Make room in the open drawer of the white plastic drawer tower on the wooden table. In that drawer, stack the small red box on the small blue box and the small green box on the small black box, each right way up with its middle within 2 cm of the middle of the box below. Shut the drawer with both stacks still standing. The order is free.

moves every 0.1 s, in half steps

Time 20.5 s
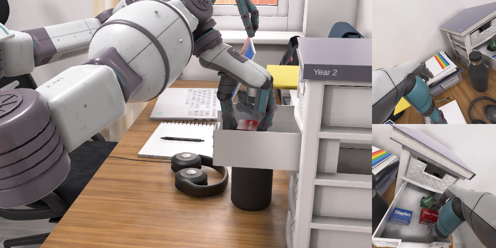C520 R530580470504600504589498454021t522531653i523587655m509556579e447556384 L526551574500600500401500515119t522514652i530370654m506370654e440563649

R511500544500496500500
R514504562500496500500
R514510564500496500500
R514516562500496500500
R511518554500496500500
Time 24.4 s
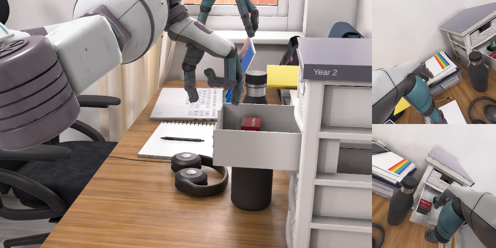C520 R512571490504600501594496467049t522511653i522605655m509554593e450541392 L526551574500600500401500515119t522514652i530370654m506370654e440562649

R394498507498488504500t500489500i500511500e465442471
R399506503498490504500t500489500i500511500e471460474
R422534496498492504500t500489500i500510500
R451564486t500491500i500508500
R478584481500498502500
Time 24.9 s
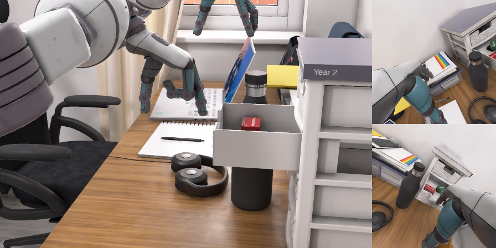C520 R494577489504600499596496473073t522495653i521622655m509554593e444535384 L526551574500600500401500515119t522514652i530370654m506370654e440563649

R495582479
R512558483
R526530489500500502500
R533510494
R535506494500500500500
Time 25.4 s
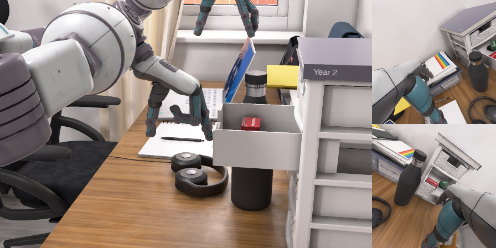C520 R497589486503600499596497473075t522493653i521623655m509554593e443543381 L526551574500600500401500515119t522514652i530370654m506370654e440563649

R543504491499500496500
R554504491497500492500
R564506490498500488500i500501499
R570508491498500486500i500502499
R574510489496500483500
